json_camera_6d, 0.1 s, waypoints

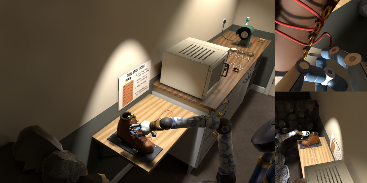R -35 253 1564, -82 25 52, -44 31 -85, 16, tips 0 29 101, 8 4 146, -9 5 146. Base. Camera 2038, 5 -84 -54
{"arm": {"position": [-0.035, 0.253, 1.564], "rotation": [0.370, 0.919, 0.140, -0.438, 0.305, -0.846], "gripper": 0.016, "thumb": [0.000, 0.029, 0.101], "index": [0.008, 0.004, 0.146], "middle": [-0.009, 0.005, 0.146]}, "base": [0.000, 0.000, 0.000]}

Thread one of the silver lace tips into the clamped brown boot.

{"arm": {"position": [-0.033, 0.250, 1.568], "rotation": [0.375, 0.916, 0.143, -0.432, 0.309, -0.848], "gripper": 0.001, "thumb": [0.000, 0.028, 0.101], "index": [0.004, 0.003, 0.144], "middle": [-0.005, 0.006, 0.144]}, "base": [0.000, 0.000, 0.000]}
